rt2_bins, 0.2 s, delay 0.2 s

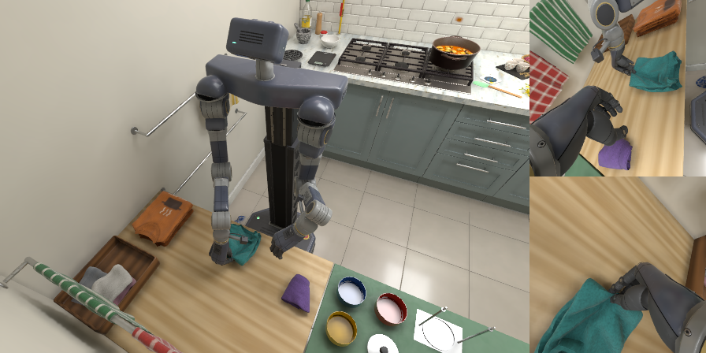R 462 4 832, -36 1 -93, 93 -4 -36, 0, tips 15 41 126, 26 52 126, 1 50 127, -13 47 121, -28 49 109. L 379 219 953, 0 0 -100, -65 76 0, 27, tips 15 -26 124, 21 -68 125, 4 -68 125, -12 -68 122, -28 -71 109. Base. Camera 813 411 1899, -58 -33 -75, -44 90 -6

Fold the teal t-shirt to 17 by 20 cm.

0 132 128 139 127 119 128 255 128 128 128 128 128 128 128 128 128 128 128 128 128 128 128 128 128 128 128 128 128 183 128 128 128 128 128 128 128 128 128 128 128 128 128 128 128 128 128 128
